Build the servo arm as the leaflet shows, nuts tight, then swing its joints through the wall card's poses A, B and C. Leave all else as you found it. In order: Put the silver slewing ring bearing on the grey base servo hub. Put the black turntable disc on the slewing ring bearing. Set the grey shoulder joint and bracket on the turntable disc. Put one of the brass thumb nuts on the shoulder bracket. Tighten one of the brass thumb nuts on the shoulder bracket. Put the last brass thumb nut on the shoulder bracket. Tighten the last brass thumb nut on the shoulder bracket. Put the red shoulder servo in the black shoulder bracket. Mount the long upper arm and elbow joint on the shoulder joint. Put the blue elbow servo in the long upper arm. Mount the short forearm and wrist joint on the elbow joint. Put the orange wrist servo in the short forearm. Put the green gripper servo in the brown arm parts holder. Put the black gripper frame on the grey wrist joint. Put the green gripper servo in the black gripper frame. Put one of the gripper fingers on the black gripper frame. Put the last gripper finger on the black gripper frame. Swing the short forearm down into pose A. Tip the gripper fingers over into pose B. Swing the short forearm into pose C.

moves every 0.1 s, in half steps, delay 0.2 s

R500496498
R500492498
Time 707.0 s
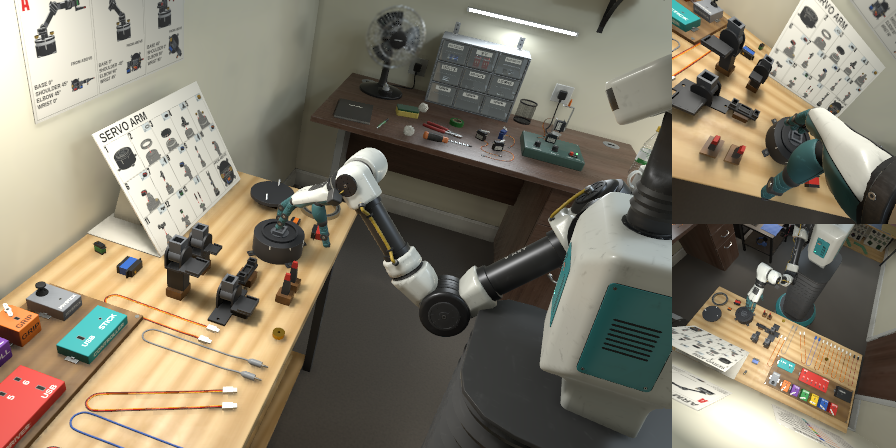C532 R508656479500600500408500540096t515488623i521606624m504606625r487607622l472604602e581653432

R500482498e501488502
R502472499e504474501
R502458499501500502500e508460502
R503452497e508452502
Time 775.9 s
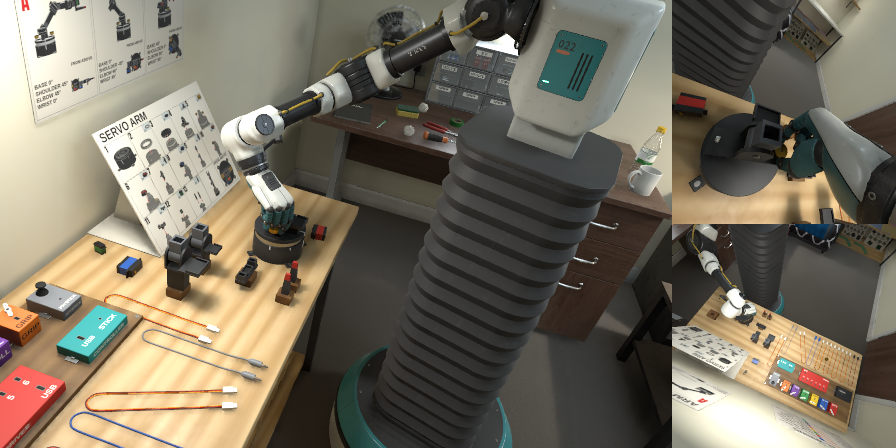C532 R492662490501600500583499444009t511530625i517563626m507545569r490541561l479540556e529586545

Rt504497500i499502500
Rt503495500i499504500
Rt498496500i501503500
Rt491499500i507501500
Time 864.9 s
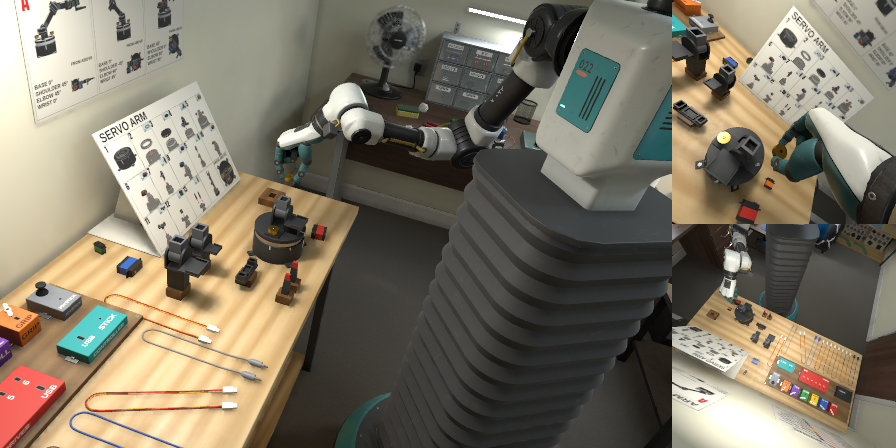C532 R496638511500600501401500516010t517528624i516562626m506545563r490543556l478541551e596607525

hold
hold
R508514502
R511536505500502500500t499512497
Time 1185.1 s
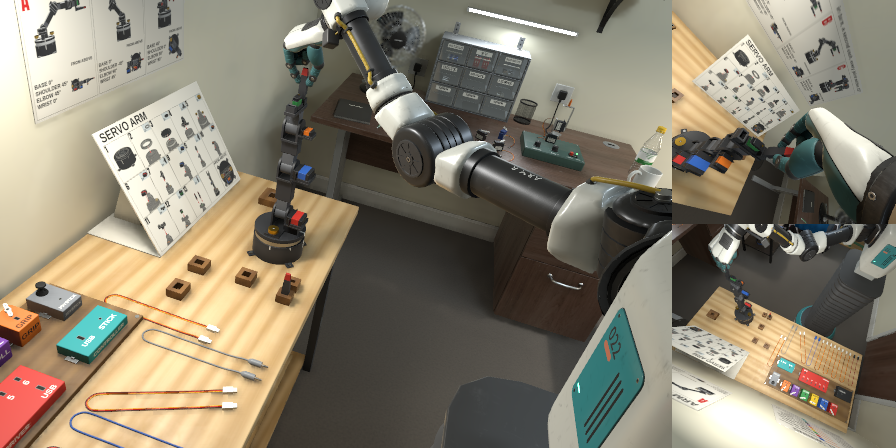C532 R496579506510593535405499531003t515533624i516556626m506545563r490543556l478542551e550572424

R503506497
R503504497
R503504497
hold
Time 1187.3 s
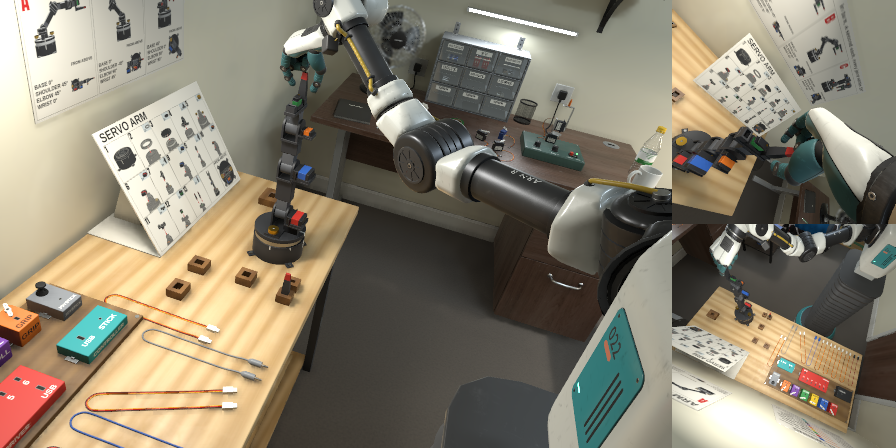C532 R496581506510593535405499531019t515523624i515570625m507544568r490541561l479539556e551573424

Rr500500502l500500502
Rr500500501
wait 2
R501478496
R501460494
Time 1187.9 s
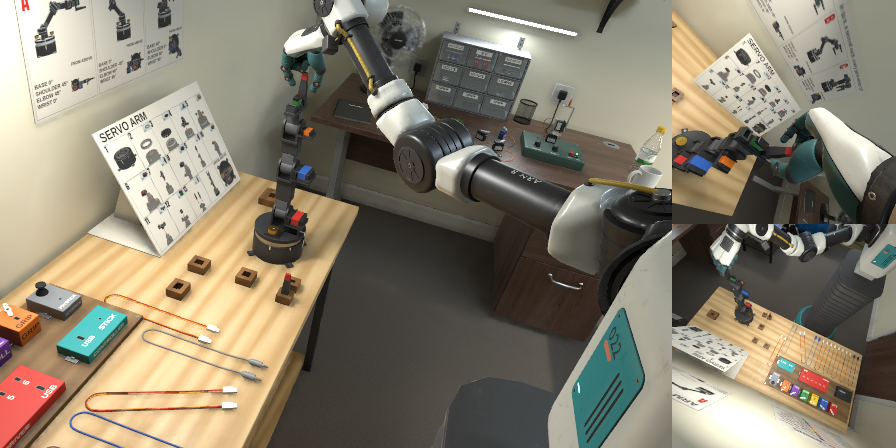C532 R496581506510593535405499531018t515524624i515570626m507544574r490540566l478539559e551573424

R498454481
R493466468
R490488456
R490510446
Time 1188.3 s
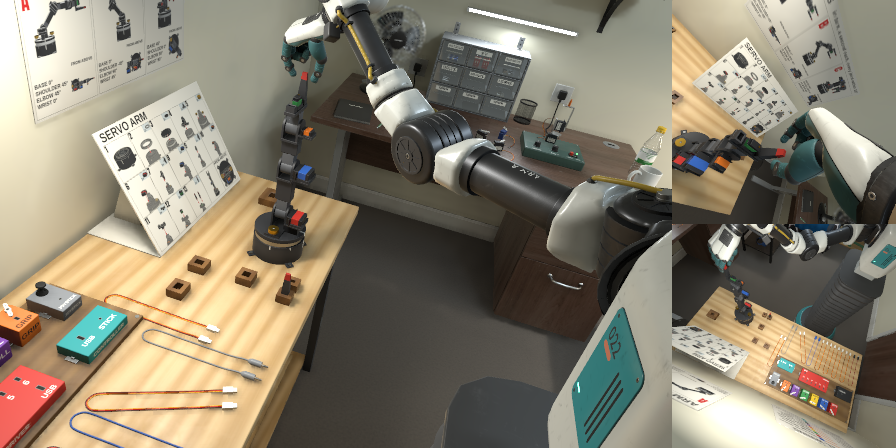C532 R495575503510593535405498531018t515524624i515570626m507544574r490540566l478539559e549570423

R490538430
R489556417498498500500
R492572414
R498582415
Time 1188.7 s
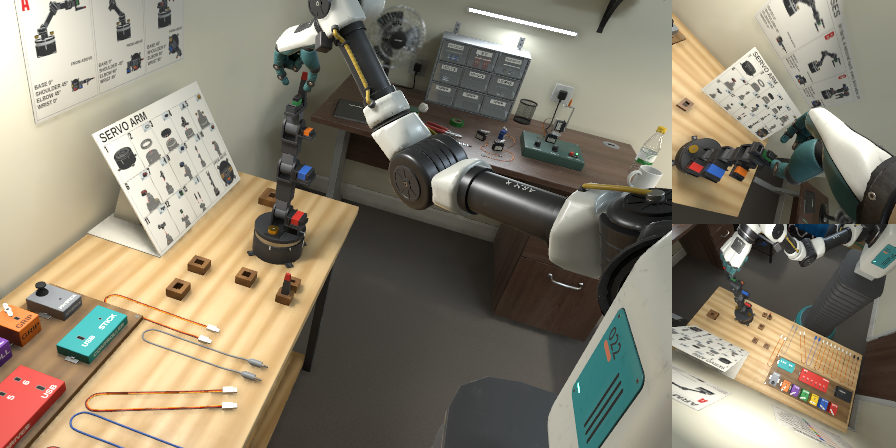C532 R492581491510593535405499531018t515524624i515570626m507544574r490540566l478539559e552584422

R504590421498498500500
R509596428
R515598438
R522602443498498501500
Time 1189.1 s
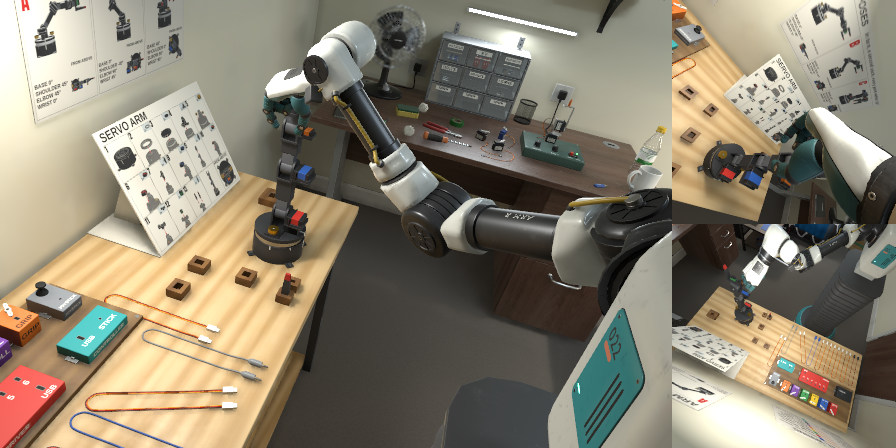C532 R492599475510593535404499529018t515524624i515570626m507544574r490540566l478539559e563602419

R526604451
R531606458498498500500
R532606462
R533608465498498500500
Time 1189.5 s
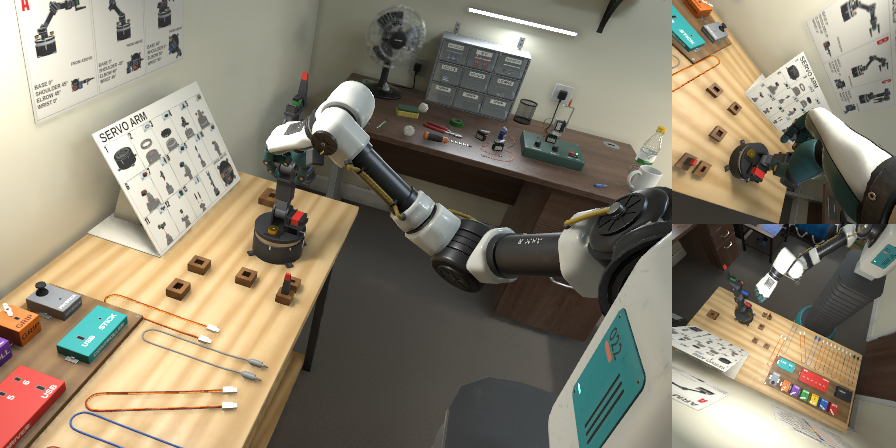C532 R497621466509594534404499528018t515524624i515570626m507544574r490540566l478539559e579613415

R529606464
R525606463498498500500
R514602466
R506594473
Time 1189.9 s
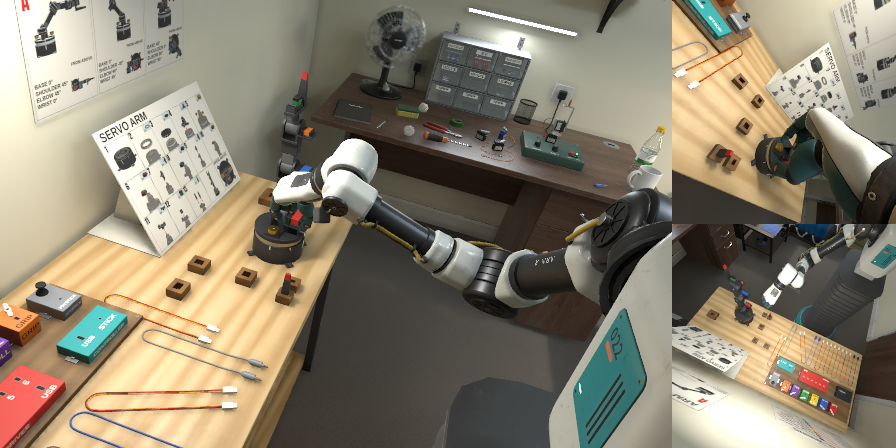C532 R503643458509594533404499527018t515524624i515570626m507544574r490540566l478539559e592621409

R500574484
R500554492
R500526498
R502508499
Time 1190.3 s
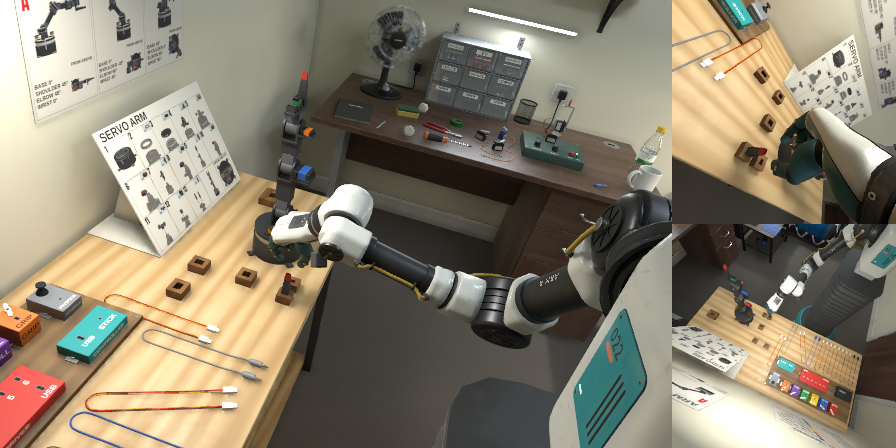C532 R503659455509594533404500527018t515524624i515570626m507544574r490540566l478539559e593628401

hold
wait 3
R499496498
R498496500
R498496500
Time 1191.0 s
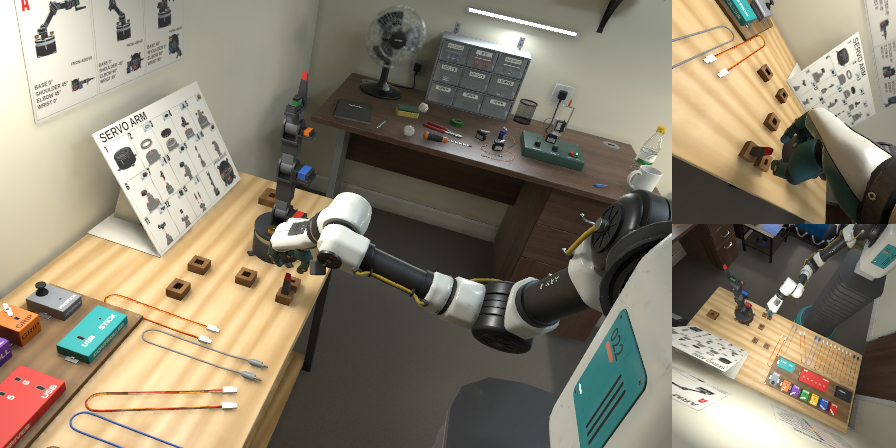C532 R503661455509594533404500527018t515524624i515570626m507544574r490540566l478539559e594628400

hold
hold
hold
R500510498500498500500
R500526498500496500500
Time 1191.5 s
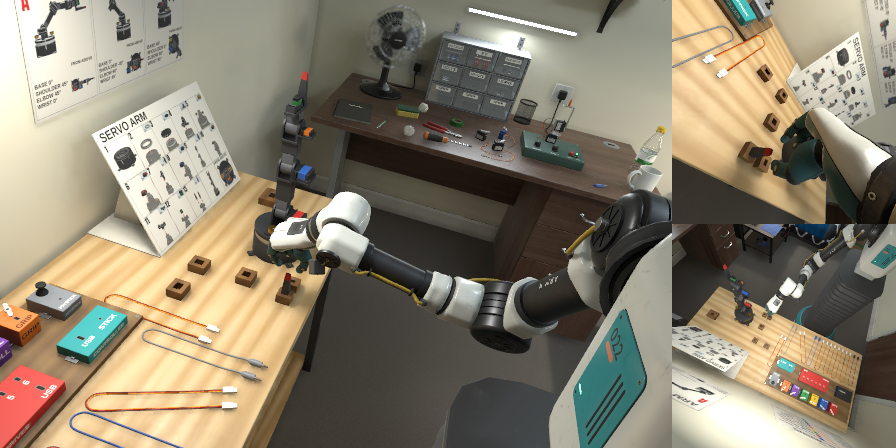C532 R503661455509594533404499527018t515524624i515570626m507544574r490540566l478539559e593628400

R502540499500494500500
R502542499
R502540499
R500532498500500500500
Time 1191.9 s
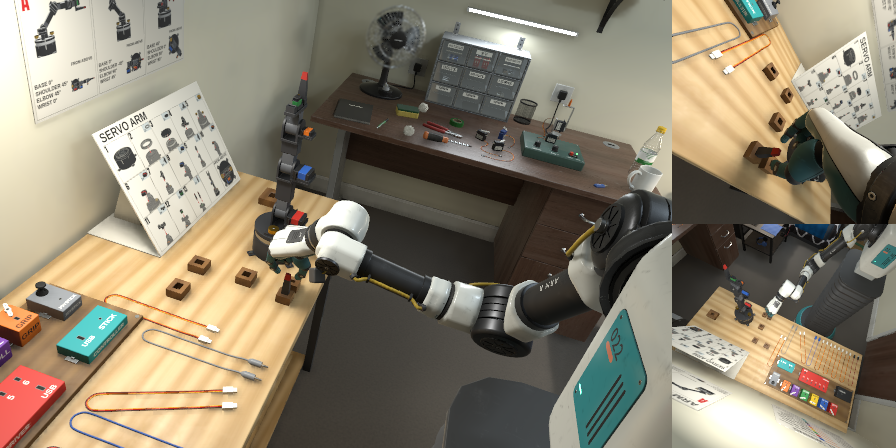C532 R503668455508594533403500524018t515524624i515570626m507544574r490540566l478539559e593629399

R499518498
hold
R500496498
Rt500505500i500494500
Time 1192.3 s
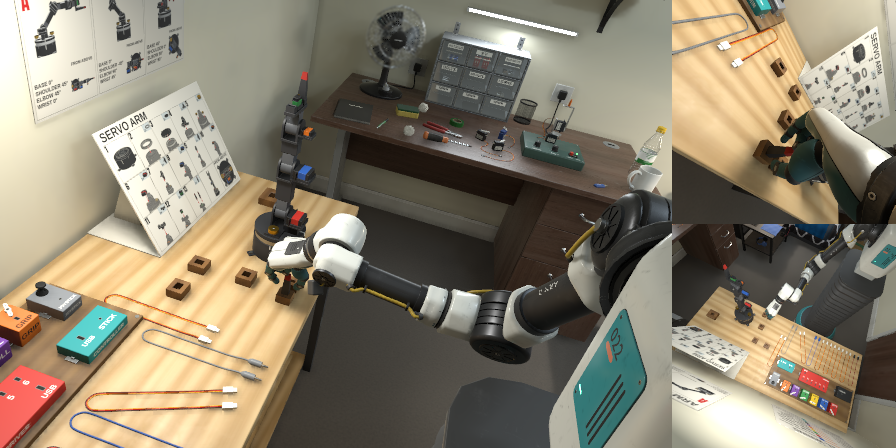C532 R503673455508594533403500524018t515524624i515570626m507544574r490540566l478539559e592630397

hold
Rt500505500i500494500
Rt500504500i500494500
Rt500504500i500494500
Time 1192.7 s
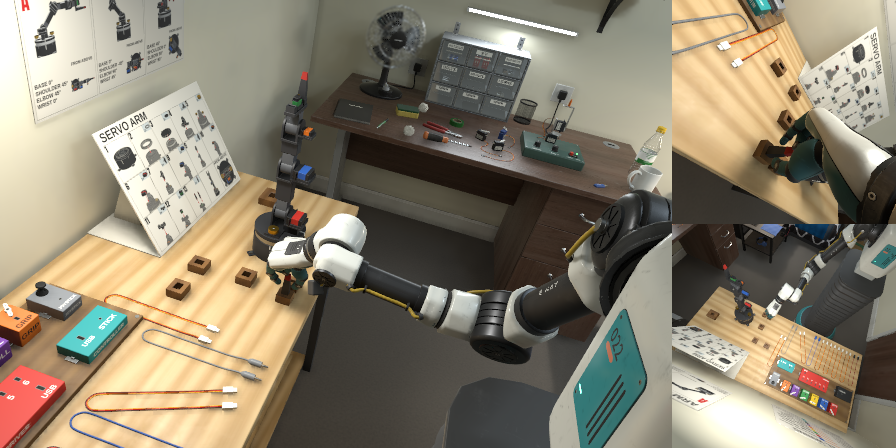C532 R503673455508594533403500524010t515529624i515564626m507544574r490540566l478539559e593630397

Rt500504500i501494500
Rt500504500i501493500
Rt500501500i500497499
Rt500507498i501491497m500500499r500500499l501500499
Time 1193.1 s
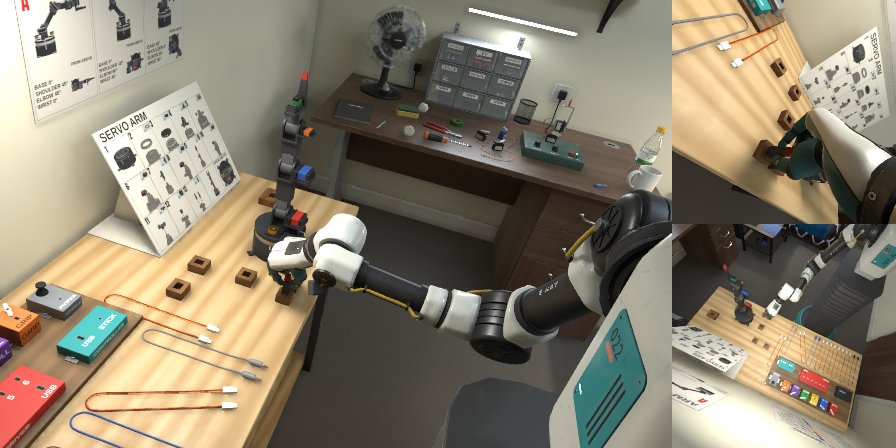C532 R503672455508594533403500524004t515532625i516559626m507544574r490540566l478539559e593630397

Rt501515495i502485494m500500497r500500497l501500497
Rt502519493i503482492
Rm500500497r500500497l501500497
Rt502519493i504481492m500500497r500500497l501500498
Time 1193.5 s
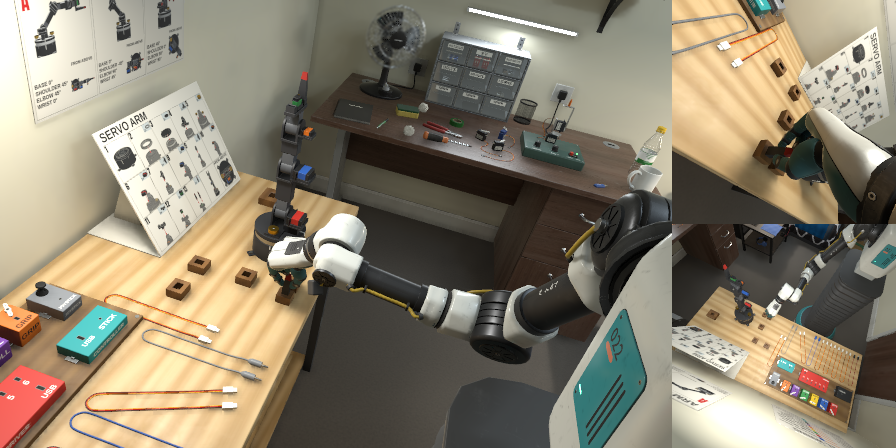C532 R503673455508594533403500524002t515533624i516557626m507544571r490540563l479539557e593630397

Rt502519494m500500497l500500498
Rm500500497r500500497l500500498
hold
R501490494i497480492m500500497r500501497l500501498
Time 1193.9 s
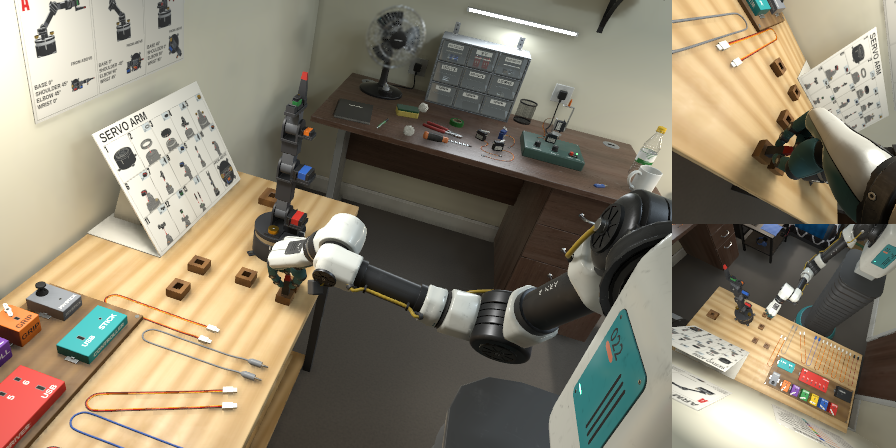C532 R503672456508594533403499524002t517533624i523557626m507544568r490540560l479539554e593630397

R501476494
R499458496t501518493m500500497l500501498
R499442498i498479491m500501498r500501499
R498428501
